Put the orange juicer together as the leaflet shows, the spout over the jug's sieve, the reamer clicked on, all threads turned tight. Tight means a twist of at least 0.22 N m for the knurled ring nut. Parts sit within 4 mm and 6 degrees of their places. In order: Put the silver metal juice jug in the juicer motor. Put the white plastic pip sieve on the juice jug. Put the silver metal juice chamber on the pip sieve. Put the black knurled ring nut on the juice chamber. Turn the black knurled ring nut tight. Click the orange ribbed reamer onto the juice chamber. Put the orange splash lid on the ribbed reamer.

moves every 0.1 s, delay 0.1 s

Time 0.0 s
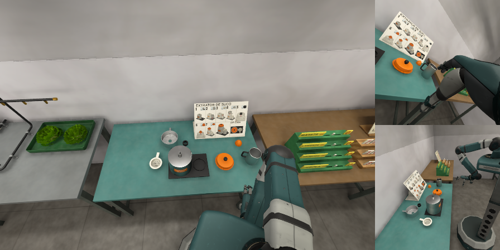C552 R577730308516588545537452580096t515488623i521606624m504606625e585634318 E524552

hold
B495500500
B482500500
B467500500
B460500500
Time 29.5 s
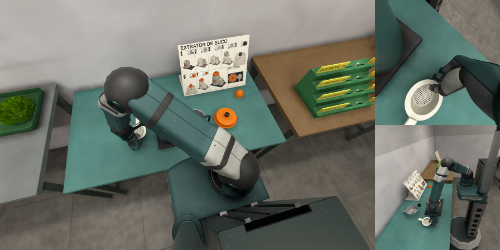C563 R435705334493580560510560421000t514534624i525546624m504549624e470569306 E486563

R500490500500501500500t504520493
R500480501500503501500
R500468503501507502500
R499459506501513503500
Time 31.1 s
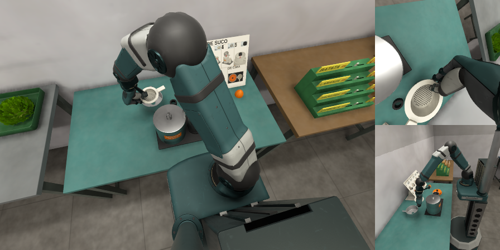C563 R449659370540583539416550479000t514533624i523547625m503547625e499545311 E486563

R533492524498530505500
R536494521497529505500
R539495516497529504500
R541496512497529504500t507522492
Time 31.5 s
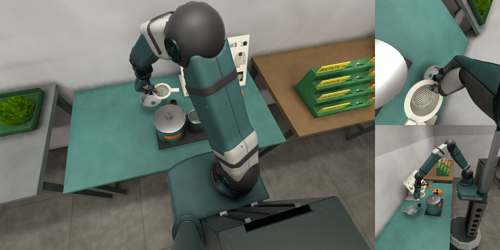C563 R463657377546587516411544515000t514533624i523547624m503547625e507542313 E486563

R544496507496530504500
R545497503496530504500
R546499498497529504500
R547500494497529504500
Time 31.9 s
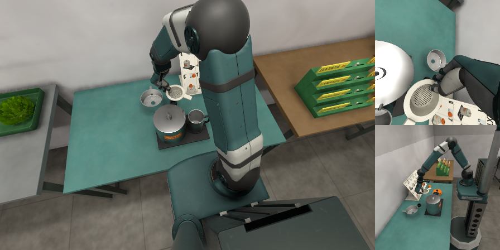C563 R481656377542591492423540550000t515533625i523547625m503547624e515538312 E486563

R547502490497529504500
R546504486497529504500
R544508483498529504500
R539513483498527504500
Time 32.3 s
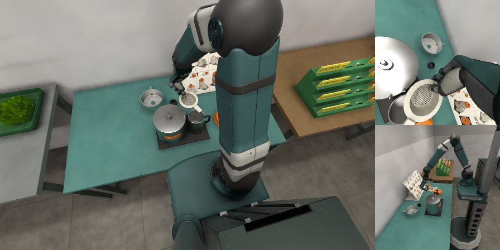C563 R499658371527592473449538577000t515533625i523547625m503547624e524535307 E486563

R532518485499523504500
R524520489499518503500
R515520493499513502500
R508516497500507501500
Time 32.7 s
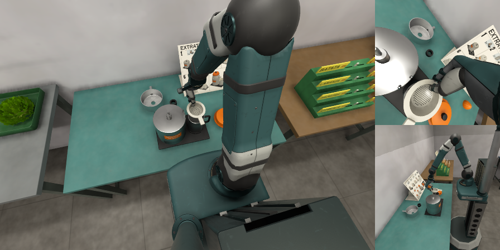C563 R509666365514593466470537588000t515533625i523547625m503547624e527535309 E486563

R503509499500503501500
hold
R501500500500500500500
hold
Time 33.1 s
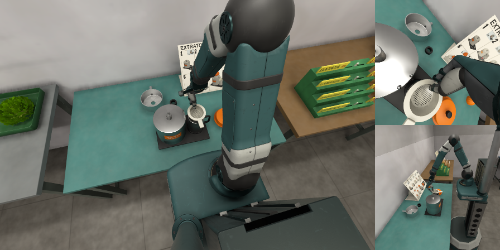C563 R509668365512593465473537589000t515533625i523547625m503547624e527536311 E486563

hold
hold
R500501500501501500500
R501502501501502501500
R501503501501503501500
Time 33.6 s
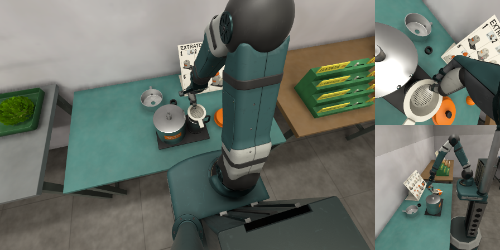C563 R509669365512593466473536589000t515533625i523547625m503547624e527536311 E486563

R501504501501503501500
R501508500501503501500
R501511500
R501512500500501500500
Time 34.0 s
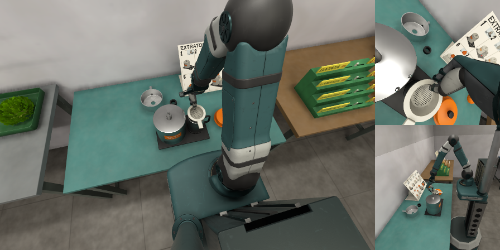C563 R510671365509594467477535591000t515533625i523547625m503547624e526537314 E486563

R500511500
R500506500
hold
hold
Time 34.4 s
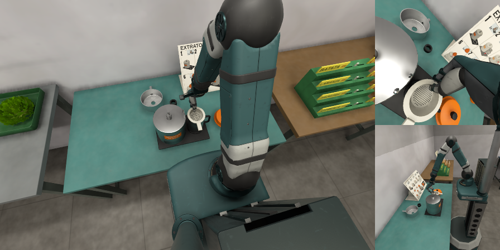C563 R510675365509594466477535591000t516533625i523547625m504546624e526539316 E486563

Rt504518494i497489495m501497498
Rt502506499i499497499m500499500
Rt500499500i500501500m500501500
Rt500497500i500503501m499503500
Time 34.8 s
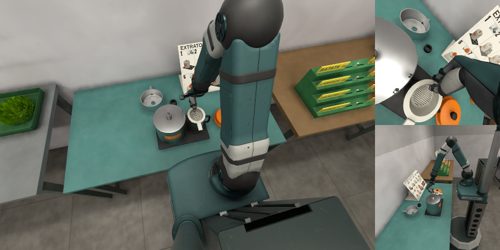C563 R510675365509594466477535591000t515532625i523547625m504547625e526539316 E486563

Rt500496499i501506501m500506499
Rt501486499i500525500m500520501
Rt501484499i499528499m500517501
Rt500491500i499520500m500517501
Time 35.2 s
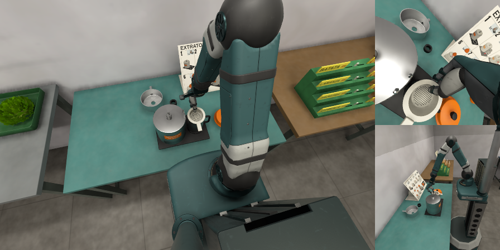C563 R510675365509594466477535591021t515523624i523559627m503559625e526539316 E486563

Rt499502500i498507499
Rt499507500i499499500m501505500
Rt500506500
R500499500
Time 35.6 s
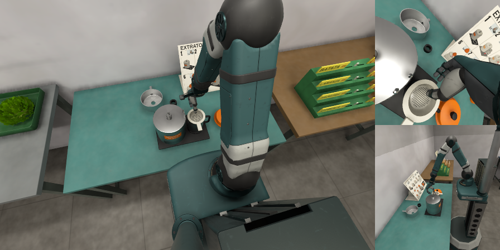C563 R510675365509594466477535591035t515521624i521572625m504571625e526539316 E486563

hold
R500499500
R500499500
R500498500
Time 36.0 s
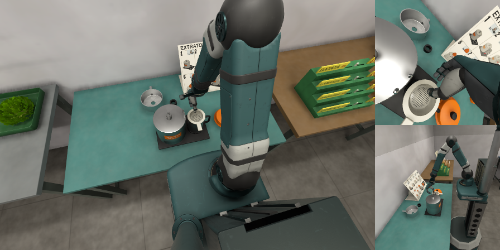C563 R510674365509594466477535591033t515523624i521571625m504571625e526538316 E486563

R500497500
R500488500
R500479500
R500476500
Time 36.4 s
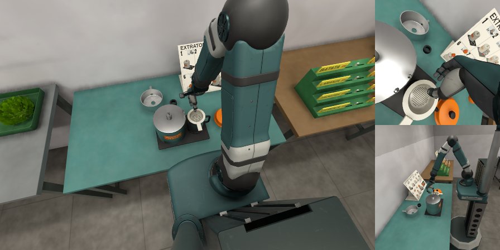C563 R510669365509594467477535591033t515523624i521571625m504571625e527536311 E486563

R500479500
R500487501
R500495500
hold
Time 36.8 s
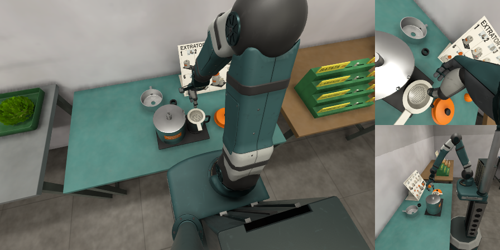C563 R510664365509594467477535591033t515523624i521571625m504571625e528534307 E486563

hold
R492500504500495499500t500491500i500508500m500509500
R483500508500489498500
R471501512501481497500m500507500
R460500516502475496500t500497500
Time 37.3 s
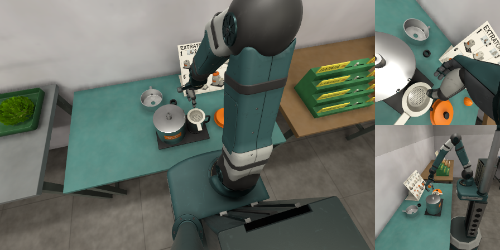C563 R505664368514594468468535588048t515516624i521578625m504579625e525535309 E486563

R453500518504470495500
R449500518506468496500
R447500517508467496500
R446500515509467496500
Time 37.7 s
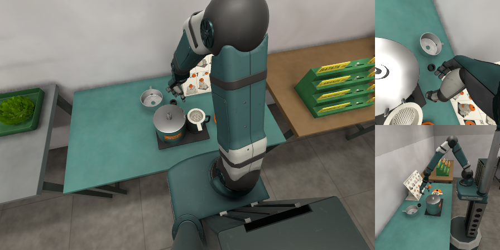C563 R487664376532594484435534568050t515514624i521579625m504579625e516540314 E486563

R446501514508467495500
R447501512507467494500
R448503510504467492500
R449505508501467490500
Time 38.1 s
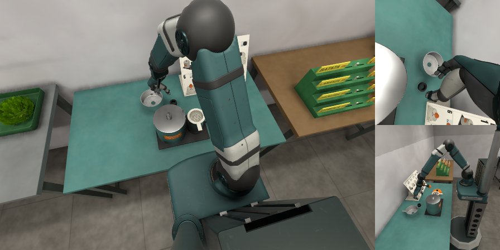C563 R465664383541591512413535534050t515514624i521579625m504579625e505546318 E486563

R452508506497468488500
R455512505494470487500
R458519504492470487500
R462527502491471487500
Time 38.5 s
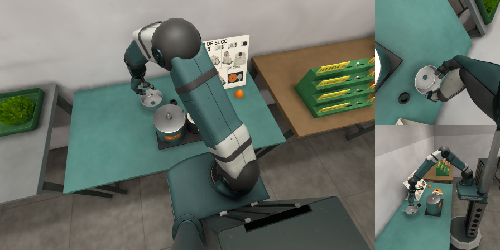C563 R446668387547584527415551490050t515514624i521579625m504579625e491561325 E486563

R470536501492474489500
R478540501493479492500
R488534501495486495500
R496524500498492498500
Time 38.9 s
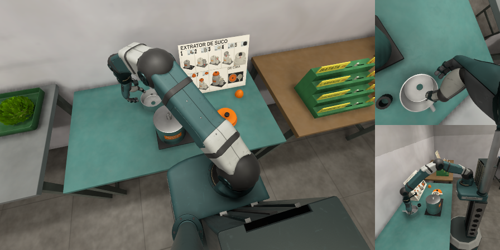C563 R434683388549580535433560456050t515514624i521579625m504579625e480582331 E486563

R500512500
hold
R500500500500500500500
hold
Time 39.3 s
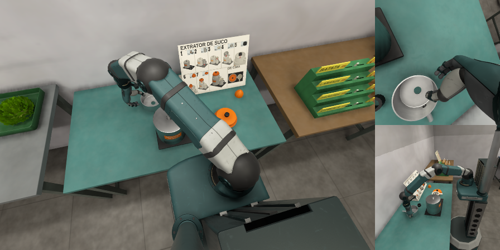C563 R434687388548580536436560452050t515514624i521579625m504579625e479584331 E486563

hold
R500508500t500506500i500495500m500495500
R500518500
R501527500i500495500m500495500
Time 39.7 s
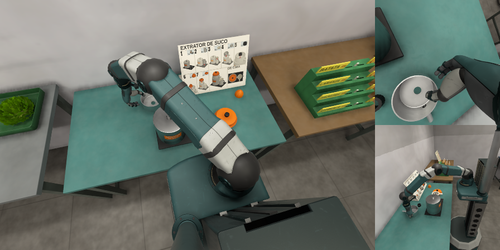C563 R434690388548580536436560452046t515516624i521577625m504577625e478587332 E486563

R501530500t500504500i500495500m500495500
R500527500t500504500i500495500m500495500
R500520500t500504500i500496500m500495500
R500510500t500504500i500496500m500495500
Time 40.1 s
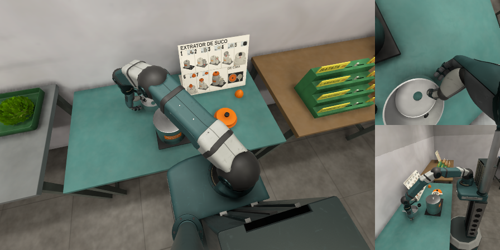C563 R434701388548580536436560452034t515522624i521571625m504571625e477595333 E486563

Rt500504500i500496500m500495500
Rt500504500i500496500m500495500
Rt500505500i500496500m500495500
Rt500505500i500496500m500495500
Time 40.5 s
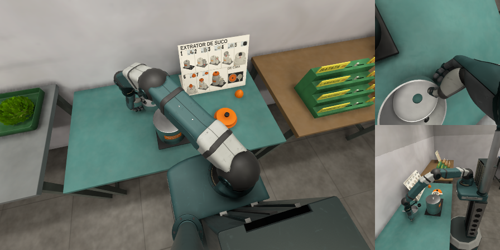C563 R434703388548580536436560452025t515526625i521566625m504565625e477595333 E486563

Rt500505500i500495500m500495500
Rt500505500i500495500m500495500
Rt500499500i500495500m500495500
Rt500499500i500495500m500495500
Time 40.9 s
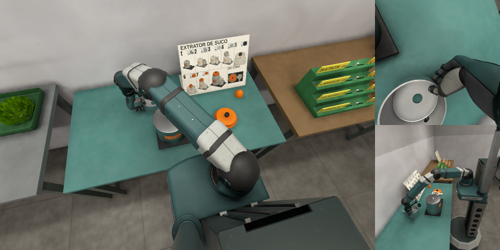C563 R434703388548580536436560452014t515531625i521561625m504559625e477595333 E486563

Ri500495500m500499500
Ri500495500
Ri500495500
Rt500506499i500498499m500498499
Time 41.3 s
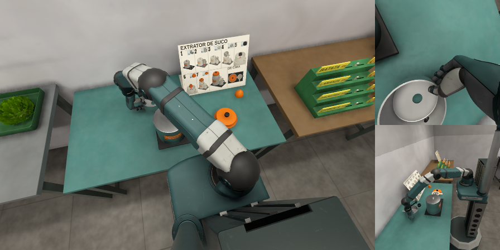C563 R434703388548580536436560452013t515529625i521556626m504557626e477595333 E486563

Rt501514496i499493497m500495498
Rt502521493i499489495m500493497
Rt502522493i499488495m500492497
Rt501516494i499487494m500492496
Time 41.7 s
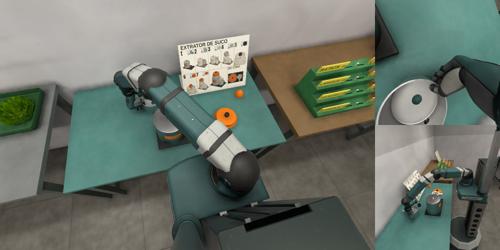C563 R434703388548580536436560452000t516538622i522553625m504554624e477595333 E486563

Rt501512496i498487494m501493497
Rm501493497
hold
hold
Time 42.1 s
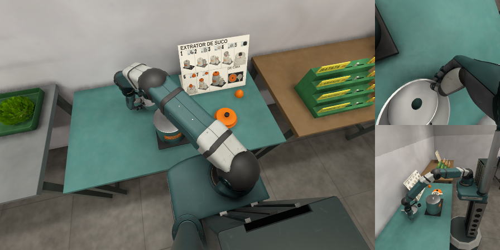C563 R434703388548580536436560452000t515538623i520551624m504553624e477595333 E486563

R500491500500501500500
R500480500501502501500
R500466500502506502500
R501455500503510503500
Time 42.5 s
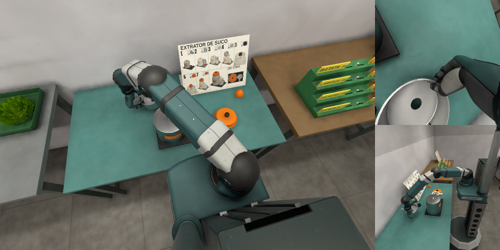C563 R434695388549580535433560455000t515538623i519551624m505553624e478588332 E486563

R502444499504514505500
R504438498506517507500
R507433497506520509500
R510433495506523510500
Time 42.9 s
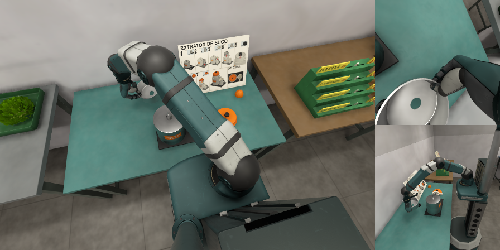C563 R435670387548583530419555478000t515538623i519551624m505553624e486567326 E486563

R514436493503526509500
R519441491500528508500
R524451489498530506500
R527461486496530505500t500514495
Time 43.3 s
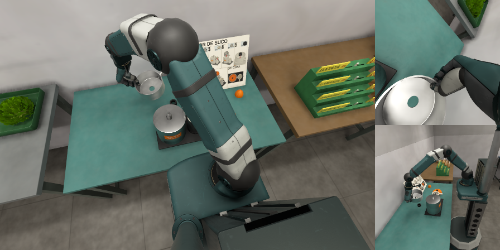C563 R442646382546588513411544514000t516537623i519551624m505551623e498548316 E486563

R530472483495530505500
R532481480495530504500
R535489478495530504500
R537495476496530505500
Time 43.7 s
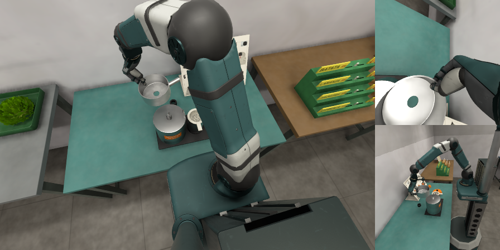C563 R455638372538592488422539549000t516537623i519551624m505551623e509538306 E486563

R537501475497528505500
R534507476497526505500
R525518484498520504500
R515526491498513502500
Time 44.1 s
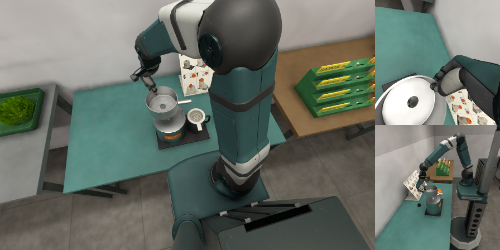C563 R467641362523594473442535573000t516537623i519551624m505551623e518532298 E486563

R507525497
R503518500
R502510500
hold
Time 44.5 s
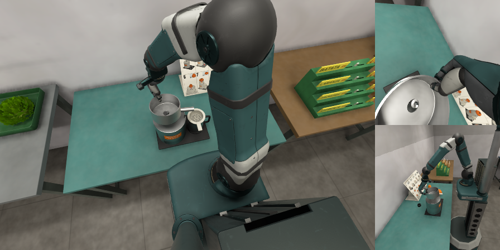C563 R469649360521593471446536576000t515538623i519551624m505551623e517534301 E486563

hold
hold
Rt500515495i501489496m500494498
hold
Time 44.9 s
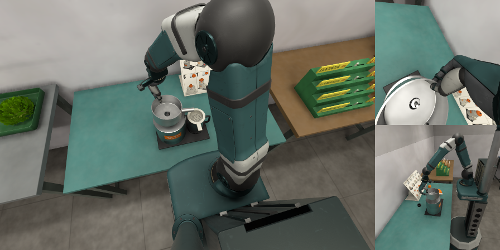C563 R469650360521593471445536576000t514537623i520550624m505552624e517534301 E486563

hold
R500500501499499499500i498492496m500495497
R501501502
R501501502499498499500t502515495
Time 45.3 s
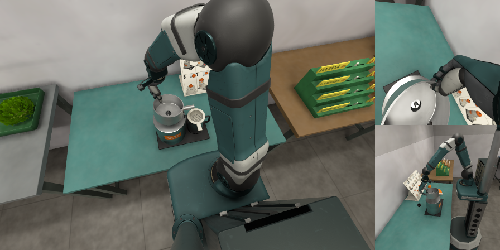C563 R469650361522593471445536575000t513538623i521550624m504551624e516534301 E486563

R501502501
R501505501500499499500i500490496
R501509501500499499500
R501511500
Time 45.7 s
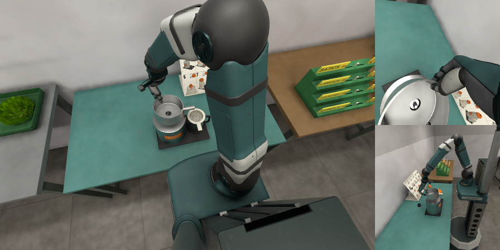C563 R469652361523593471444537574000t514538623i522550624m504551624e515535303 E486563

R501512500
R501513500t503516494i498490496m501493497
R500512500
R499511499
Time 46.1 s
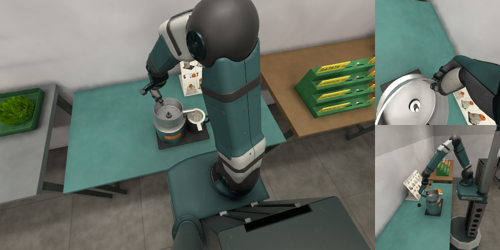C563 R470658361523593471444537574000t515538623i521550625m504550624e513536306 E486563

R499508498
hold
hold
hold
Rt501509497i499495498m500498499
